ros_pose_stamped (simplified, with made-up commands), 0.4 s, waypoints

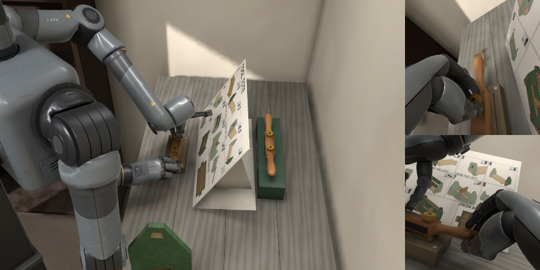R 388 -55 65, 69 -7 -72, 51 -66 55, 21, tips 17 28 124, 25 63 125, 6 66 125, -13 41 65. L 510 34 79, 0 0 -100, -46 -89 0, 14, tips 17 -31 123, 25 -62 124, 6 -62 124, -13 -40 65. Base. Camera -188 -747 1063, 53 50 -69, 69 -72 0
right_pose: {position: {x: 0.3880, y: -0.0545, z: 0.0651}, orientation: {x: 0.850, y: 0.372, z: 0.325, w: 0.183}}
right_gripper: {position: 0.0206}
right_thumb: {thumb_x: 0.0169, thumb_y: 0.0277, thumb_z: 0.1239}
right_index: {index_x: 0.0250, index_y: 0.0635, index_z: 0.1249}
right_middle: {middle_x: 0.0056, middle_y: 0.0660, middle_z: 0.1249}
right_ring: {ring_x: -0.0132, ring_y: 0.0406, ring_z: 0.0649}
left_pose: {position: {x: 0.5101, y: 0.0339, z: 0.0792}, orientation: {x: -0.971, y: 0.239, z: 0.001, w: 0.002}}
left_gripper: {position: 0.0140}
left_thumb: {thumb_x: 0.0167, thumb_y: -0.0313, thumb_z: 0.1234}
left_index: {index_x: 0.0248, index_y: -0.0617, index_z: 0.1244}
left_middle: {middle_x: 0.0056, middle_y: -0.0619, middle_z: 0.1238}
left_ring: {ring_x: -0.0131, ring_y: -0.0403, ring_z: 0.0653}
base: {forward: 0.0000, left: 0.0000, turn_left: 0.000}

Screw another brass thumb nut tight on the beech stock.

right_pose: {position: {x: 0.3881, y: -0.0545, z: 0.0652}, orientation: {x: 0.850, y: 0.372, z: 0.325, w: 0.183}}
right_gripper: {position: 0.0186}
right_thumb: {thumb_x: 0.0172, thumb_y: 0.0296, thumb_z: 0.1234}
right_index: {index_x: 0.0249, index_y: 0.0633, index_z: 0.1249}
right_middle: {middle_x: 0.0056, middle_y: 0.0645, middle_z: 0.1244}
right_ring: {ring_x: -0.0132, ring_y: 0.0406, ring_z: 0.0643}
left_pose: {position: {x: 0.5104, y: 0.0333, z: 0.0788}, orientation: {x: -0.874, y: 0.486, z: 0.002, w: 0.001}}
left_gripper: {position: 0.0000}
left_thumb: {thumb_x: 0.0185, thumb_y: -0.0501, thumb_z: 0.1168}
left_index: {index_x: 0.0239, index_y: -0.0525, index_z: 0.1216}
left_middle: {middle_x: 0.0056, middle_y: -0.0546, middle_z: 0.1207}
left_ring: {ring_x: -0.0132, ring_y: -0.0403, ring_z: 0.0612}
